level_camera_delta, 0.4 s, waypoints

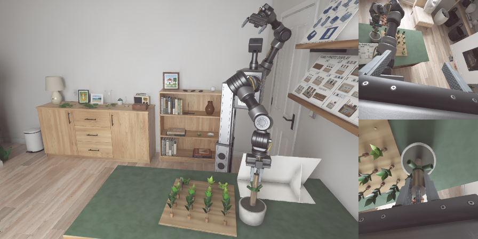R 383 594 965, 0 100 0, 98 0 -22, 25. L 466 -145 1555, -60 59 -54, -79 -35 50, 110. Base. Camera 1627, 0 29 96, 100 -1 0

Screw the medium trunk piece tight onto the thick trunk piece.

R500499499501516500475 L500499499501499500500 B500500500
